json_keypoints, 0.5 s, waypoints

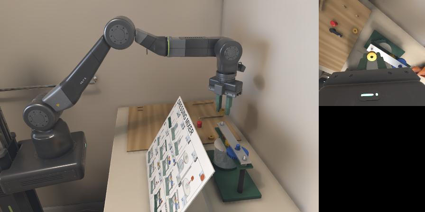R 727 -185 218, 0 0 -100, 50 -87 0, 26. Base. Camera 332 -893 632, 19 88 -44, 97 -23 -5
{"arm": {"points": [727.0, -185.4, 337.7, 715.4, -164.7, 217.8, 738.6, -205.0, 217.6]}, "base": [0.0, 0.0, 0.000]}

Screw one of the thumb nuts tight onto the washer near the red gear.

{"arm": {"points": [727.6, -184.6, 317.8, 717.0, -166.9, 197.8, 737.8, -203.0, 197.8]}, "base": [-0.2, 0.0, 0.000]}
